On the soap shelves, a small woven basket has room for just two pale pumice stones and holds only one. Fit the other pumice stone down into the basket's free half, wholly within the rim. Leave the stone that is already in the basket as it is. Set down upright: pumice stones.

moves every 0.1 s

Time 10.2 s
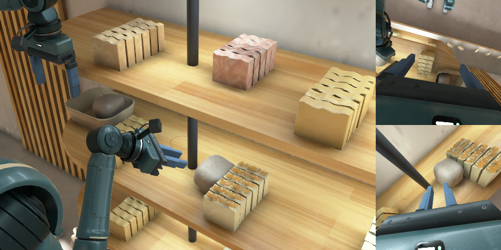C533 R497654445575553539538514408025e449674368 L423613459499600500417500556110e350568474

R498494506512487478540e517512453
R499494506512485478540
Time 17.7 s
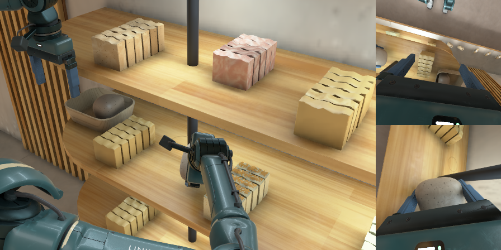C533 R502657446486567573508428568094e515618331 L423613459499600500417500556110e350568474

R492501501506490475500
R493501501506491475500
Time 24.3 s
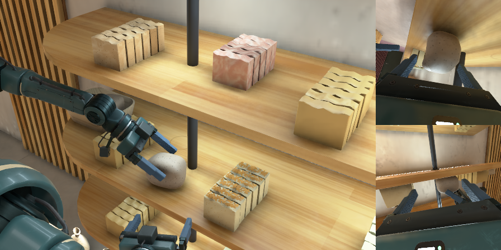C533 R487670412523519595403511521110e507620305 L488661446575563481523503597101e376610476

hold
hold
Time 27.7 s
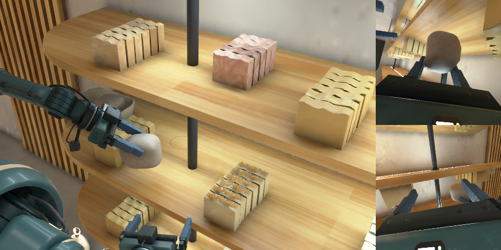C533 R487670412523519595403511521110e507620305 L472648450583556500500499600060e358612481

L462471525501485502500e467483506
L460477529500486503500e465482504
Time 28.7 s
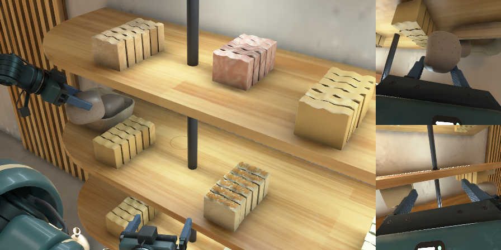C533 R487670412523519595403511521110e507620305 L429639492568562540450499587060e318604477

L470498550501485500500
L472498550501485499500
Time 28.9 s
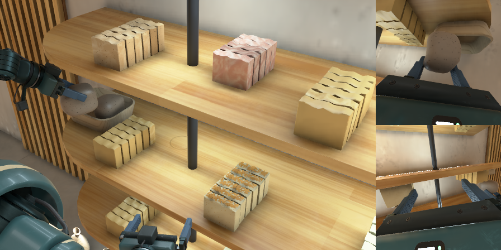C533 R487670412523519595403511521110e507620305 L422638502563561547441498581060e313604475

L478501550501486499500
L485503547501487498500
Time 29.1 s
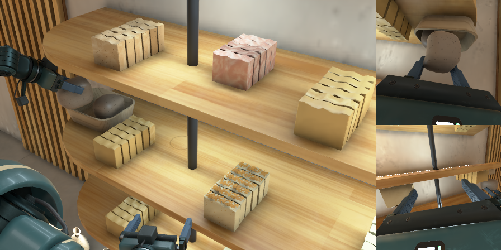C533 R487670412523519595403512521110e507620305 L418639513558561554433498574060e311604474

L494505538501490498500
L500506526500493498500
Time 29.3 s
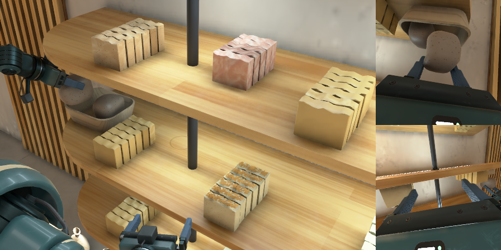C533 R487670412523519595403512521110e507620305 L417639519556560557429499571060e311605474

L501504513500496499500
hold
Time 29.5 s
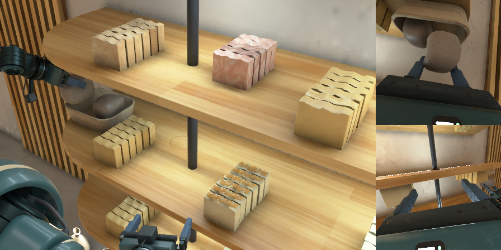C533 R487670412523519595403511521110e507620305 L417641523555559559427500568060e313606475

hold
hold
L503505508500498499500
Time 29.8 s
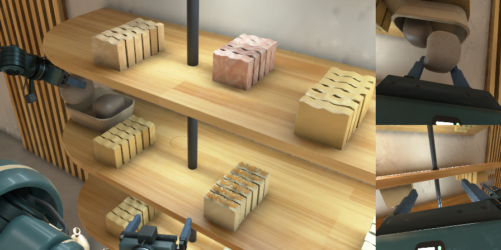C533 R487670412523519595403511521110e507620305 L417641522555559559427499568060e313606475

L506510516499495498500e510502504
L508515518499494498500e513504505
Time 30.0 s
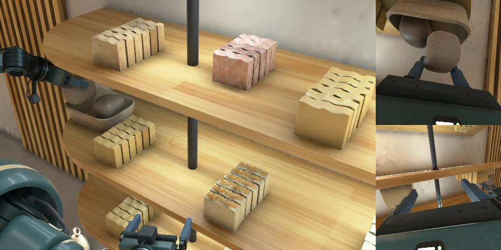C533 R487670412523519595403512521110e507620305 L418643526553559561424501566060e315607476

L508516516499495499500e514505505
L506519513498495499500
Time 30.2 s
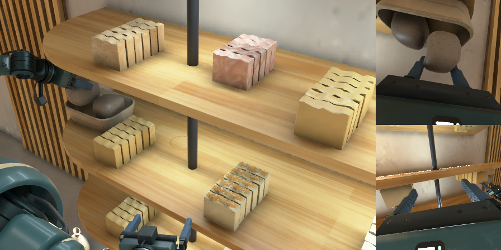C533 R487671412523519595403511521110e507620305 L420646529552559562422502563060e318608477

L506518510498495499500
L505517506498496500500
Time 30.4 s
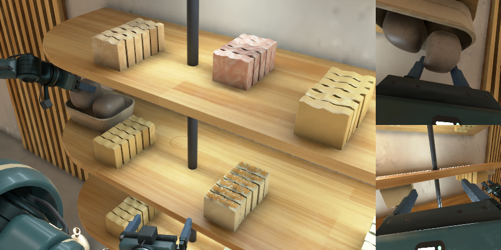C533 R487670412523519595403511521110e507620305 L421650532550559563420504560060e321610478

L503516504498497500500
L502515503498498500500
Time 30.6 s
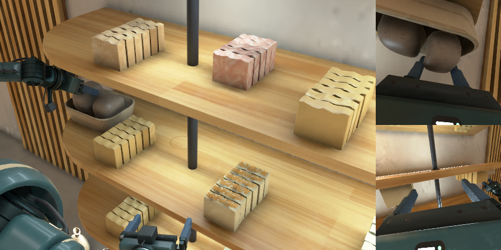C533 R487670412523519595403511521110e507620305 L422654532548561563418504558060e323611478

L501513503
L502511501499499501500
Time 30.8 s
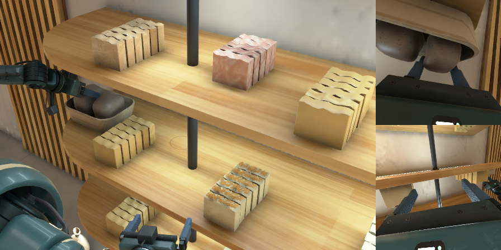C533 R487670412523519595403512521110e507620305 L422657533548561563418505557060e324612478

L502508501499499501500
L501504500
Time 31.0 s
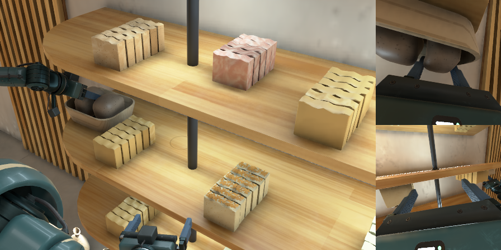C533 R487670412523519595403512521110e507620305 L422659533547562563417505556060e325613479

hold
hold
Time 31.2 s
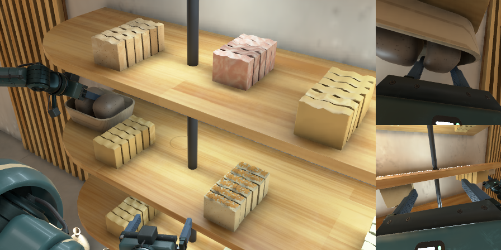C533 R487670412523519595403512521110e507620305 L422659533546562563417505556060e325613479

hold
L500501500500500500510
